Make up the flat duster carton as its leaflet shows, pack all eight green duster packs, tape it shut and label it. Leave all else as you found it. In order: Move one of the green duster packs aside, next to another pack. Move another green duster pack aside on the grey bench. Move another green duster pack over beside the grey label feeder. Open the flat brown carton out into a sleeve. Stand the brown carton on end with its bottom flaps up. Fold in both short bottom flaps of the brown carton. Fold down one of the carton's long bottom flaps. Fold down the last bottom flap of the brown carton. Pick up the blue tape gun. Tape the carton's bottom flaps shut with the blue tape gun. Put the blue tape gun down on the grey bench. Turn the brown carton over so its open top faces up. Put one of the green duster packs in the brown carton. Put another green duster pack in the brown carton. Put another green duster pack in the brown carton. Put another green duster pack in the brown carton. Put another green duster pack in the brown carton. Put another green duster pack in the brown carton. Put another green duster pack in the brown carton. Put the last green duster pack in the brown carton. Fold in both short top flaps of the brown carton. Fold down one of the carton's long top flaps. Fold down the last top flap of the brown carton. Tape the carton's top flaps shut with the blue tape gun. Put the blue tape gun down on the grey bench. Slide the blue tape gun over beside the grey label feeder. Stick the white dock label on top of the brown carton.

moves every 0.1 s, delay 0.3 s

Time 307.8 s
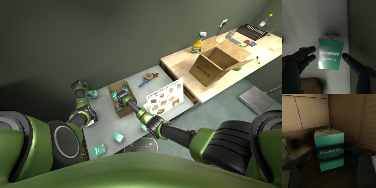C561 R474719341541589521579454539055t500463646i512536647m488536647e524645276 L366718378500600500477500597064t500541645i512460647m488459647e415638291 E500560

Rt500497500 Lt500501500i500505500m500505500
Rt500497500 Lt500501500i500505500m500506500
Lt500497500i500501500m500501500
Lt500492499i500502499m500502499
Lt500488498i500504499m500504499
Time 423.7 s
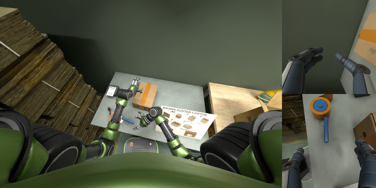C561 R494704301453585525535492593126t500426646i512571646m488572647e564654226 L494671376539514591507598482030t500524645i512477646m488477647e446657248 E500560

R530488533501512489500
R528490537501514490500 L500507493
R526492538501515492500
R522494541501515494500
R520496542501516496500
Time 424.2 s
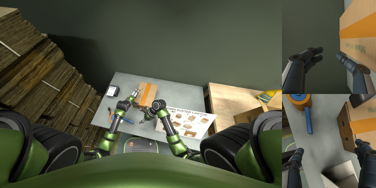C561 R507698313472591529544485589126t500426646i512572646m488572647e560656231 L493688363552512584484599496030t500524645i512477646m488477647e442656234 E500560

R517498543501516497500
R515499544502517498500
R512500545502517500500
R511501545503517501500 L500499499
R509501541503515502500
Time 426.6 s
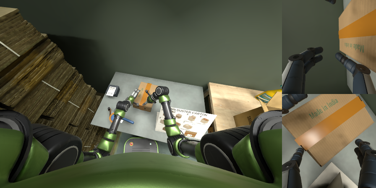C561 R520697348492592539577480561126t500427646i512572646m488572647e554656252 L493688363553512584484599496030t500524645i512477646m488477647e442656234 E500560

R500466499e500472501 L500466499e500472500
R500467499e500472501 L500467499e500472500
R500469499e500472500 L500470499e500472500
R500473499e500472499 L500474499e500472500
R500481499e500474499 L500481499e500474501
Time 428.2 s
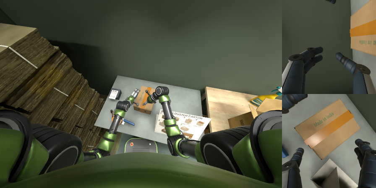C561 R520698348492591540577480561126t500427646i512572646m488572647e552656254 L492688363553512584484599496030t500524645i512477646m488477647e441656234 E500560

B529534569
B527532567
R500498496501500500500 B524528560
B519523549
B514516535
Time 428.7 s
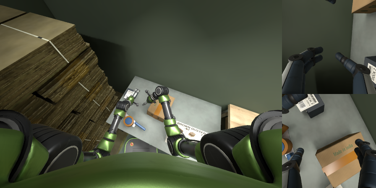C561 R520698347492592539577480561126t500427646i512572646m488572647e554656252 L492689362553513584484599495030t500524645i512477646m488477647e442656233 E500560

B507508519
R504499499
hold
hold
hold
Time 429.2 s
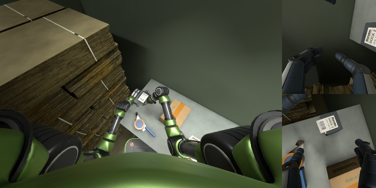C561 R521698347493591540576479561126t500427646i512572646m488572647e556656251 L494688362553512584484599496030t500524645i512477646m488477647e444656232 E500560

hold
hold
hold
hold
hold
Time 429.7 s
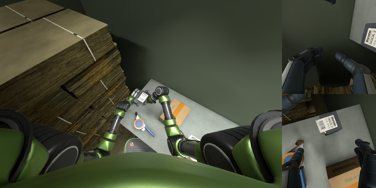C561 R520698348492591540577480561126t500427646i512572646m488572647e553656253 L492688363553512584484599496030t500524645i512477646m488477647e441656234 E500560

hold
hold
hold
R498501497499499500500 L499497500
R493511485496497501500 L498482502498500502500
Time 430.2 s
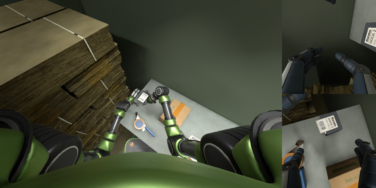C561 R520698348492591540577480561126t500427646i512572646m488572647e554656252 L493688363553512584484599496030t500524645i512477646m488477647e442656234 E500560

R486523470491494501500 L497464505497500504500
R478537454486492501500 L495445510496499505500
R471544443482491500500 L493433516497498504500
R467549435481493498500 L494429526501497501500
R464551433481494495500 L499433536506496497500
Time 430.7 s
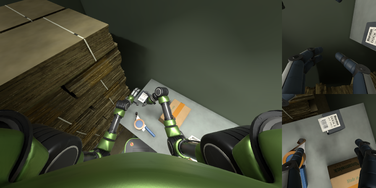C561 R519699346491592538576481563126t500427646i512572646m488572647e554656251 L493686363553514584483598495030t500524645i512477646m488477647e442656234 E500560

R463553433483494492500 L511445547511498494500
R464553435486493490500 L523458553515500492500
R469549441489490491500 L532472549516503493500
R476541451491489494500 L535483539515504495500
R486527467494491497500 L527491524511503497500
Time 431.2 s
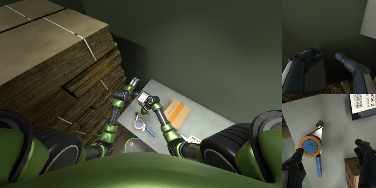C561 R505720320492599512568496573126t500427646i512572646m488572647e554657247 L491659375549513586482598496030t500524645i512477646m488477647e446657246 E500560

hold
R498505492
hold
hold
hold
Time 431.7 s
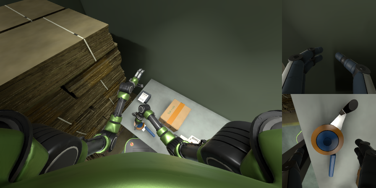C561 R497734302501600500559499581126t500427646i512572646m488572647e553656247 L502652389553494585489598514030t500524645i512477646m488477647e450655258 E500560

hold
hold
R500508499
R499517499
R499525499500499500500
R499527500
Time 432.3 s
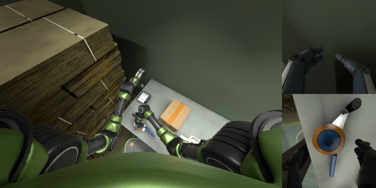C561 R497735302500600500558500581126t500427646i512572646m488572647e553657247 L503652389553494585489598514030t500524645i512477646m488477647e450655259 E500560

R499528500 L500499499
R500527499
R500519499
hold
hold
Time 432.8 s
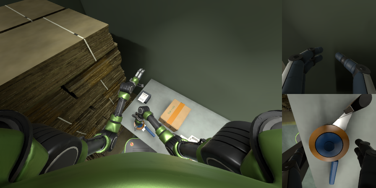C561 R496743302500600500558500582126t500427646i512572646m488572647e551656250 L503652389553494585489598514030t500524645i512477646m488477647e450655259 E500560

Rt500504500i500495500m500496500
Rt500511500i500488500m500489500
Rt500511500i500488500m500489500
R500500499t500510499i500488500m500490499
Rt500510499i500495500m500490499
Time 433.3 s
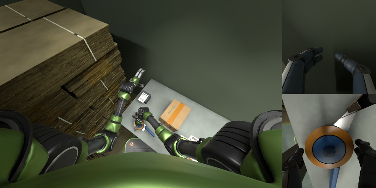C561 R496748302500600500557500582126t500427646i512570647m488571647e550656252 L503651389553494585489598514030t500524645i512477646m488477647e450655259 E500560

R500500499t500502501i500497501m500499501
Rt500512503i500489502m500493502
Rt500522503i500480502m500485503
Rt500525501i500479501m500482501
Rt500525500i500477501m500481501
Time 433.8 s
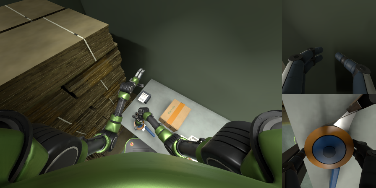C561 R496749302500600500557500582103t500439645i512560646m488558646e550656252 L503651389553494585489598514030t500524645i512477646m488477647e450655259 E500560

hold
R500495500500499501500
R500491500500498501500
R497490502500493501500
R494491504500488500500
R490493506500482500500
R489494506500480500500
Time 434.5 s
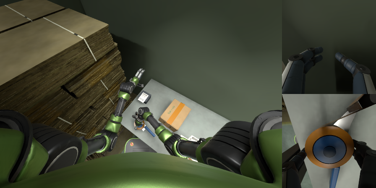C561 R496747302500600500557500583100t500441646i512559647m488558648e550656251 L503651389553494585489598514030t500524645i512477646m488477647e450655259 E500560

R491496505500484500500
hold
hold
hold
hold
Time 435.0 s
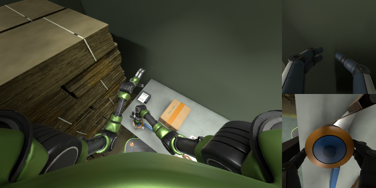C561 R493746304499600500538500593100t500442646i512559647m488558648e547655256 L503651389553494585489598514030t500524645i512477646m488477647e450655259 E500560

hold
R499498501500491500500
R497498502500482500500
R496498504500474500500
R496498504500471499500
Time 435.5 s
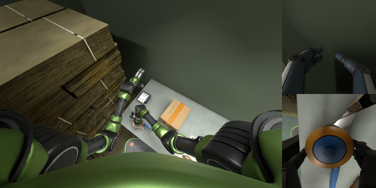C561 R493746304500600500535500594100t500441646i512559647m488558648e546655257 L503651389553494585489598514030t500524645i512477646m488477647e450655259 E500560

R497498504500471499500
R499498505500471499500
R501498506500471500500
R503498507500471500500
R504498509500471500500
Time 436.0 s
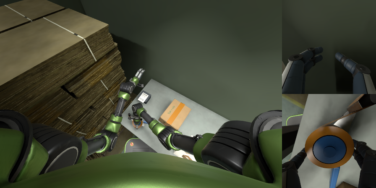C561 R491746306500600500502500600100t500441646i512559647m488558648e541654262 L503651389553494585489598514030t500524645i512477646m488477647e450655258 E500560

R506498509500471500500
R508498511500471500500
R511498512500471499500
R513498514500471499500
R515498515501471499500
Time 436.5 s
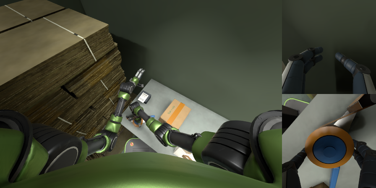C561 R493746310499600500463500593100t500441646i512559647m488558648e536652266 L503651389553494585489598514030t500524645i512477646m488477647e450655258 E500560

R517498517501471500500
R521499519501471500500
R525498522500472500500
R528498524500473499500
R532498526500477499500
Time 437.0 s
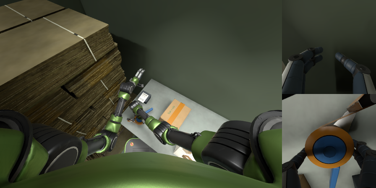C561 R498746316500600500430500571100t500442646i512559647m488558648e535651268 L503651389553494585489598514030t500524645i512477646m488477647e450655258 E500560

R535498527501481499500
R538498527501487500500
R540499526
R541499525
R542499522
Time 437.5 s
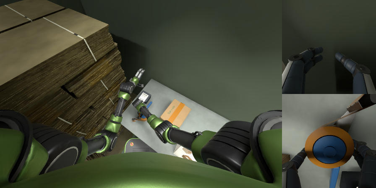C561 R510746326500600499411500545100t500442646i512559647m488558648e537651270 L503651389553494585489598514030t500524645i512477646m488477647e450655258 E500560

R540500517
R536502511
R525505506
R514508502t500519501i500482501m500486501
R506506500t500506501i500494501m500495501
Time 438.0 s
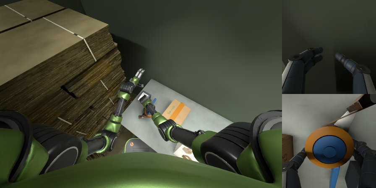C561 R525746335499600500409500541100t500442646i512559647m488558648e542651272 L503651389553494585489598514030t500524645i512477646m488477647e450655258 E500560

Rt500499500i500501500m500501500
R501500499t500498500i500502500m500502500
Rt500497500i500503500m500503500
Rt500497500i500504500m500504500
Rt500490500i500510500m500510500
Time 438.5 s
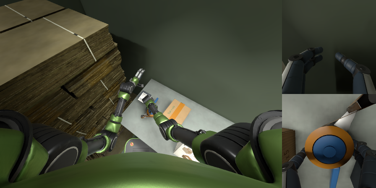C561 R530748336500600500409500541102t500440646i512560647m488559648e543651273 L503651389553494585489598514030t500524645i512477646m488477647e450655258 E500560

R500500499500499500500
Rm500506499
hold
R500499499500500500500t500499500
hold
R500499499m500501500
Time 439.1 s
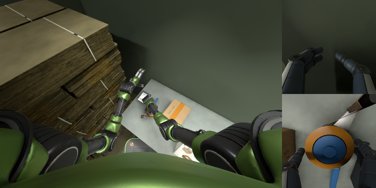C561 R531749336500600500408500540125t500429646i512571647m488570647e543651273 L503651389553494585489598514030t500524645i512477646m488477647e450655258 E500560

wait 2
R500485499 L487511491504499507500
R500470499 L474523481508498514500
R500458499 L461538469511498520500
R500455500501502500500t500504500i500496500m500496500 L455547460512498521500
R501462507508512500500t500512500i500488500m500488500 L456556454509498519500
R502471516516525499500 L461562453504498514500
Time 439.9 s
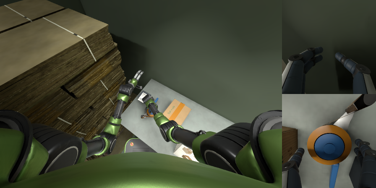C561 R530744336500600500408500540126t500428646i512571647m488571647e544652271 L498656386552494585481596519030t500524645i512477646m488477647e448656255 E500560

R506479524522536499500t500511500i500489500m500489500 L470569456497497507500
R511483528524543500500t500511500i500489500m500489500 L479574461490496501500
R518485527524547501500t500511500i500489500m500489500 L489580469483495495500
R524486525523549501500t500511500i500489500m500489500 L498583475478495493500
R529487522521550501500t500511500i500489500m500489500 L507584482473495492500
